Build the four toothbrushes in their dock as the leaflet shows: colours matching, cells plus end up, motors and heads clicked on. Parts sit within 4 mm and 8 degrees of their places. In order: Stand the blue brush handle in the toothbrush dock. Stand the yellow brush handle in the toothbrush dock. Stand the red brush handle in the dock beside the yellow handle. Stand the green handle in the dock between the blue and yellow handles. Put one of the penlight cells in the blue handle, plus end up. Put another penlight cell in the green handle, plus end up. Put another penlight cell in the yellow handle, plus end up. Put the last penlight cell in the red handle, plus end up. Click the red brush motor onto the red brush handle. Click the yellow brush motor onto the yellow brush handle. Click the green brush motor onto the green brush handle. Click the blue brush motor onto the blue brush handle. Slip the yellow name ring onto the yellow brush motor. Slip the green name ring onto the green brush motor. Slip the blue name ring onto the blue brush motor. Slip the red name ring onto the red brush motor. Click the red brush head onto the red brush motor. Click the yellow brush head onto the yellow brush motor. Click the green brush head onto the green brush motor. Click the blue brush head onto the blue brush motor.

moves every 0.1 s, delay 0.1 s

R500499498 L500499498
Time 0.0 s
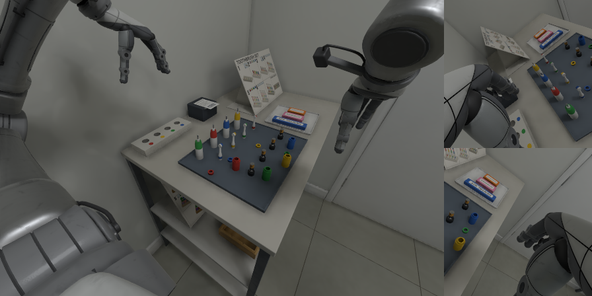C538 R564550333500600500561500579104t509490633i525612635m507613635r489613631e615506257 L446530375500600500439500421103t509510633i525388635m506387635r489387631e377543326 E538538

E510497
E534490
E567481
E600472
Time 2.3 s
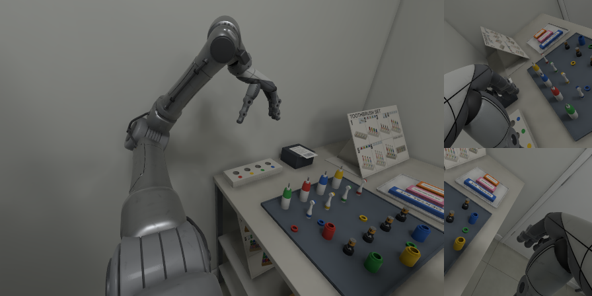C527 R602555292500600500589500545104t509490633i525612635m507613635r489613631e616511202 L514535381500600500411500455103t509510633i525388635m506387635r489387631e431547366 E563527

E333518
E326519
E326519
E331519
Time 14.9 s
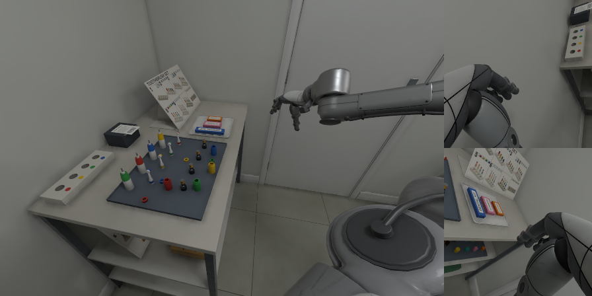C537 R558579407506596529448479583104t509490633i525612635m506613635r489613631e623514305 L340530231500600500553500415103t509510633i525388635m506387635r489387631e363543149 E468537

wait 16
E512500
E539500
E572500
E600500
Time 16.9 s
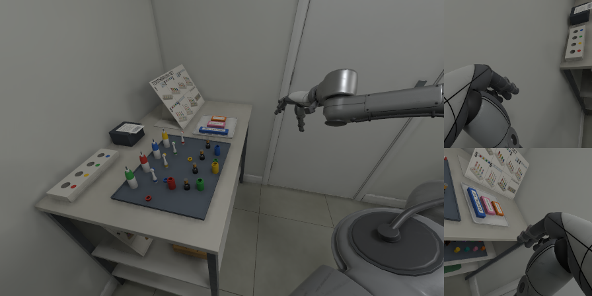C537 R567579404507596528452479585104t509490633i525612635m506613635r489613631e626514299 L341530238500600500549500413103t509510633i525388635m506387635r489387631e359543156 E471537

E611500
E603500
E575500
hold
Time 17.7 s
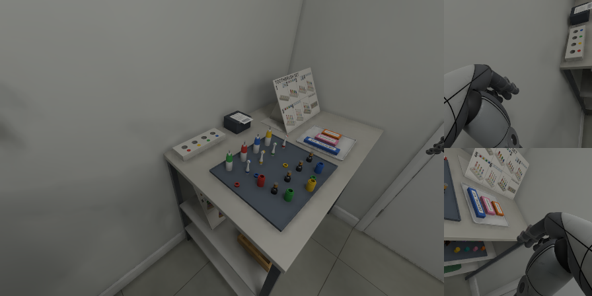C537 R652579337522596520506479598104t509490633i525612635m506613635r489613631e644514217 L372530322500600500493500400103t509510633i525388635m506387635r489387631e342543243 E504537

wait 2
E507499
E526496
E555491
E587486
E616481
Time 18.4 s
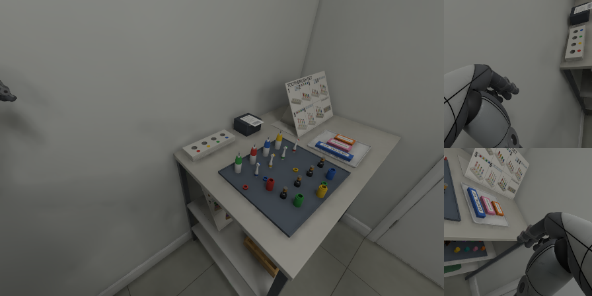C536 R661580322523596518515479597104t509490633i525612635m506613635r489613631e643514203 L381530333500600500484500401103t509510633i525388635m506387635r489387631e344543257 E509536

E639478
E654476
E659475
E654475
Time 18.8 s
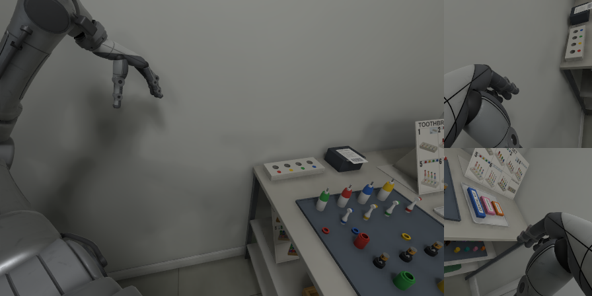C531 R686582223529596503563479575104t509490633i525612635m506613635r489613631e609516130 L452532377500600500435500424103t509510633i525388635m506387635r489387631e381545331 E540531

E639478
E616481
E585487
E551492
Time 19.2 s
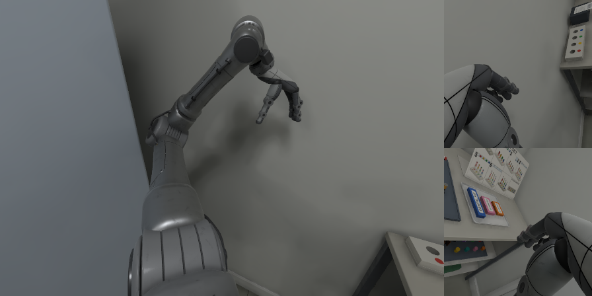C526 R649584112525596486595479525104t509490633i525612635m506613635r489613631e532519082 L548535374500600500403500475103t509510633i525388635m506387635r489387631e463548378 E576526

hold
hold
hold
hold
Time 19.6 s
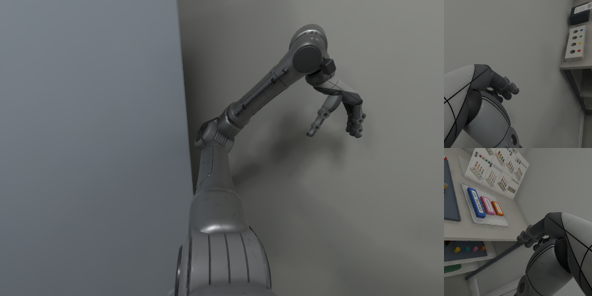C524 R626585087522596481597479507104t509490633i525612635m506613635r489613631e506519078 L573536362500600500400500493103t509510633i525388635m506387635r489387631e491548381 E586524

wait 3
L501500498500501499500
L507501494500503498500
L514503488499507497500e505498500
L522505480499510496500e510501501
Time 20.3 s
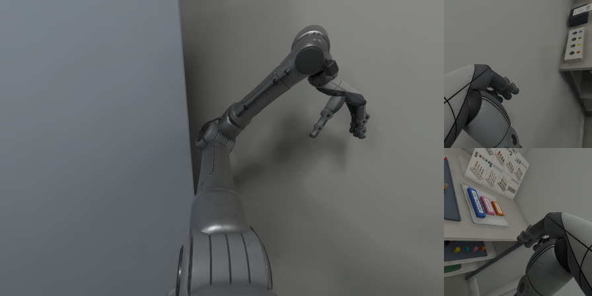C524 R626585087522596481597479507104t509490633i525612635m506613635r489613631e506519078 L575536361501600500400501495103t509510633i525388635m506387635r489387631e491548381 E586524

L529507473498513494500e512501501
L534508466498516492500e515499500
L536509460497519490500e515500500
L537509455496520488500e517501500
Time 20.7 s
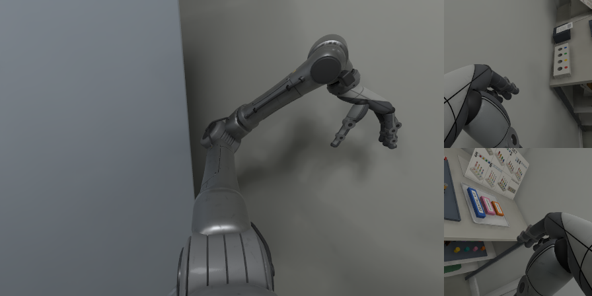C524 R626585087522596481597479507104t509490633i525612635m506613635r489613631e506519078 L587539350508600498401508514103t509510633i525388635m506387635r489387631e496547381 E586524

L536509450495521487500e518500500
L534510447494521487500e517500500
L531509446493520486500e519499499
L526508447492519485500e517500499
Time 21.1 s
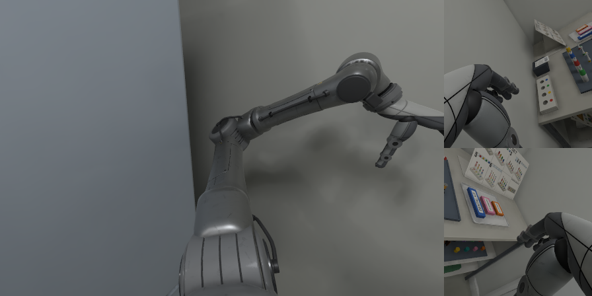C524 R626585087522596481597479507104t509490633i525612635m506613635r489613631e506519078 L603543329521597488412525541103t509510633i525388635m506387635r489387631e503544381 E586524

L522506450491517485500e516500499
L517505455490515486500e516499498
L514503460490513487500e513496498
L510502465491510488500e510495498
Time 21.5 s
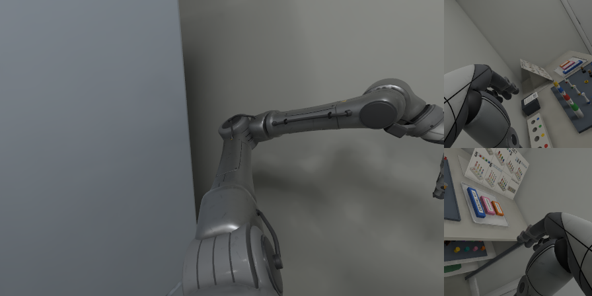C524 R626585087522596481597479507104t509490633i525612635m506613635r489613631e506519078 L614546308534589471432545557103t509510633i525388635m506387635r489387631e510542380 E586524

L507501471492508489500e509495498
L505501478493506490500e508496498
L503500484494504492500e504496499
L501500489495503495500e504498499
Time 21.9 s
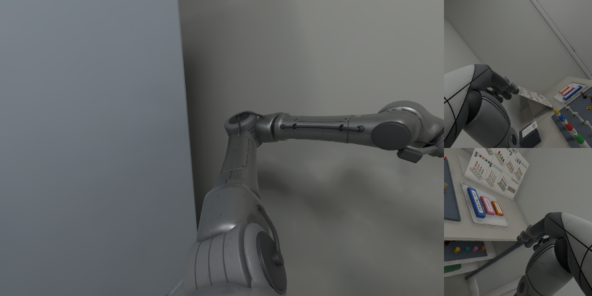C524 R626585087522596481597479507104t509490633i525612635m506613635r489613631e506519078 L619546293543579456448562559103t509510633i525388635m506387635r489387631e513539379 E586524

L500500493497502497500e505500499
Le503501500
hold
L499499500
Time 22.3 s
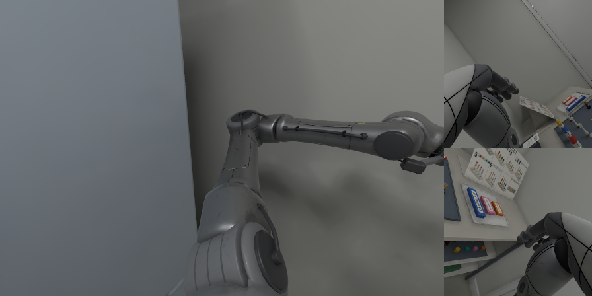C524 R626585087522596481597479507104t509490633i525612635m506613635r489613631e506519078 L619546291545575452452566558103t509510633i525388635m506387635r489387631e514539379 E586524

hold
hold
Le504510501
L498499500e509526502
Le513538502
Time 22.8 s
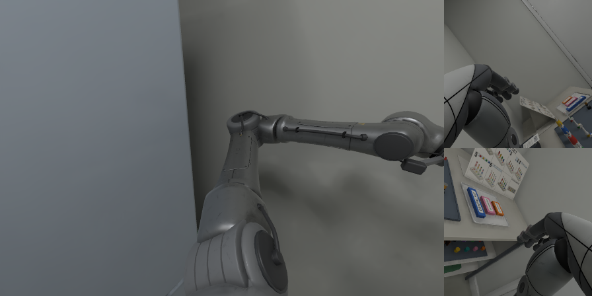C524 R626585087522596481597479507104t509490633i525612635m506613635r489613631e506519078 L620546291545575452452566558103t509510633i525388635m506387635r489387631e516543380 E586524

Re501502499 Le517546500
Le522552496
Le525555492
Le528555487
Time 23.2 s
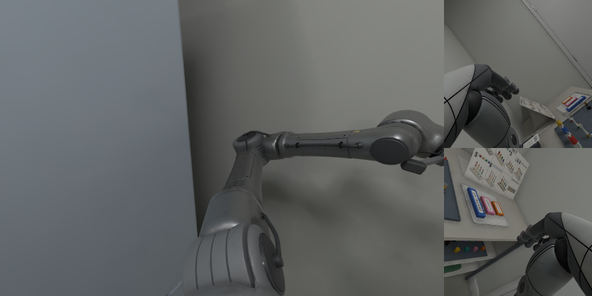C524 R626585087522596481597479507104t509490633i525612635m506613635r489613631e506520078 L619546291545575452452566558103t509510633i525388635m506387635r489387631e521559379 E586524

Le530554482
Le532551477
Le534548472
Le536545467
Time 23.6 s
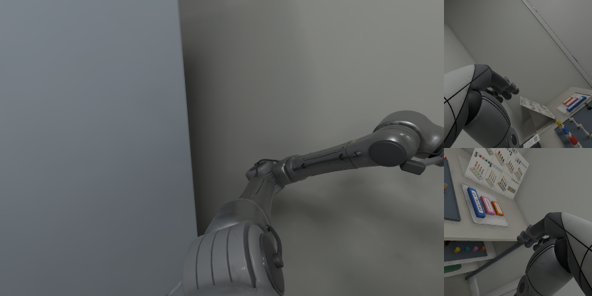C524 R626585087522596481597479507104t509490633i525612635m506613635r489613631e505520078 L619546291545575452452566558103t509510633i525388635m506387635r489387631e537587369 E586524

L499499500e536539464
Le537535459
Le538530455
Le538525452
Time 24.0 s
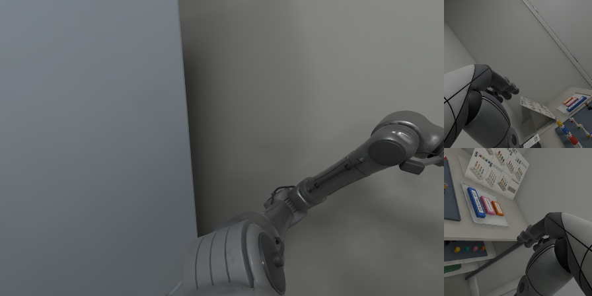C524 R626585087522596481597479507104t509490633i525612635m506613635r489613631e505520078 L619546291545575452452566558103t509510633i525388635m506387635r489387631e548599357 E586524

Le537519450
Le533513453
Le521505471
hold
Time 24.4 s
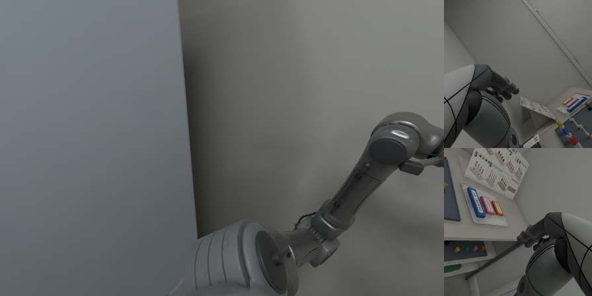C524 R626585087522596481597479507104t509490633i525612635m506613635r489613631e505520078 L619546291545575452452566557103t509510633i525388635m506387635r489387631e564609334 E586524

hold
L498499501
hold
B500500503
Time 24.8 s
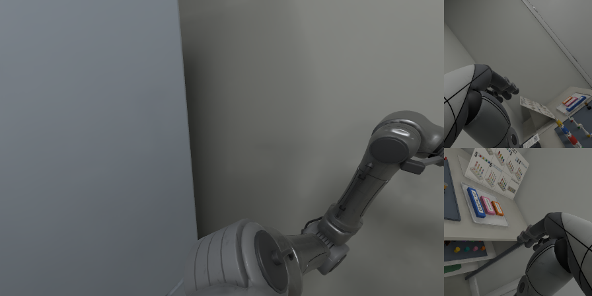C524 R626585087522596481597479507104t509490633i525612635m506613635r489613631e505520078 L619546291545575452452566558103t509510633i525388635m506387635r489387631e565608334 E586524

B500498512
B499496526
B498494540
B498493552
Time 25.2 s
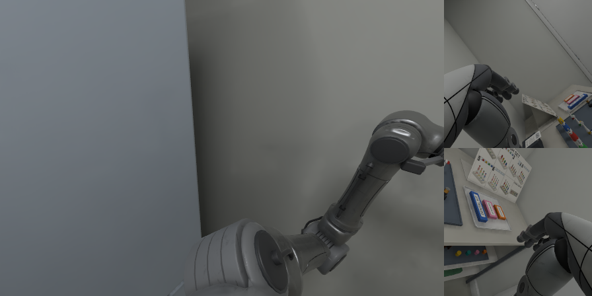C524 R626585087522596481597479507104t509490633i525612635m506613635r489613631e505520078 L619546291545575452452566558103t509510633i525388635m506387635r489387631e564608334 E586524

B498491562
B498490569
B498489574
B497489575
